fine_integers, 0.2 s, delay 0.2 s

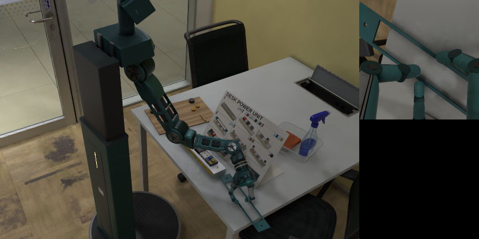R 257 -532 28, -9 -35 -93, 24 90 -36, 38, tips 0 -7 138, 33 19 151, -33 19 151. Base. Camera -669 -1160 1323, 51 60 -62, 78 -63 2
25725,-53154,2796,-3916,-30196,5590,3819,0,-672,13828,3268,1887,15052,-3268,1887,15057,0,0,0

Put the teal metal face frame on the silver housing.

25751,-53066,3606,-3931,-30195,5599,2338,0,-718,13868,-1224,-709,11749,1234,-714,11755,-5,-1,2
